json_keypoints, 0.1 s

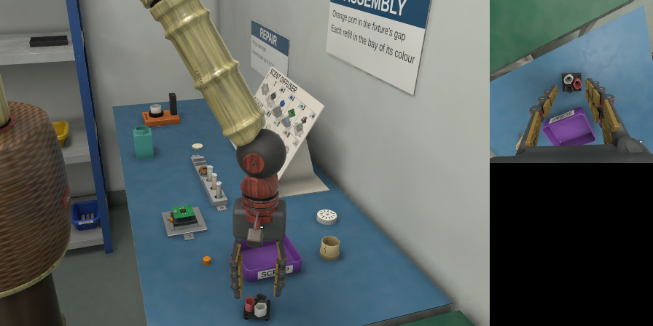R 611 -279 69, 0 0 -100, -98 19 0, 61. Base. Camera 505 -951 670, 10 89 -45, 99 -11 1
{"arm": {"points": [611.0, -278.1, 189.2, 651.2, -286.4, 69.4, 571.7, -270.9, 69.0]}, "base": [0.0, 0.0, 0.000]}

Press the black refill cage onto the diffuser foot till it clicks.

{"arm": {"points": [609.9, -277.3, 177.5, 650.2, -285.6, 57.7, 570.6, -270.1, 57.3]}, "base": [-0.2, 0.0, 0.000]}
